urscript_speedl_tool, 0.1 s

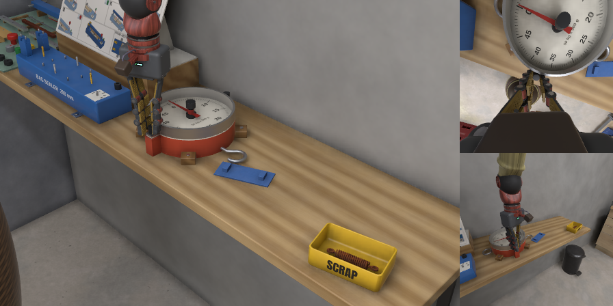R -171 646 1101, -1 100 0, 94 1 -35, 14. Camera 723, 0 55 84, 100 0 0

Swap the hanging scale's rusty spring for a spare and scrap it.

speedl(in_tool([-0.003, -0.002, 0.028, 0.00, 0.00, 0.00]), a=5)
rq_move(254)
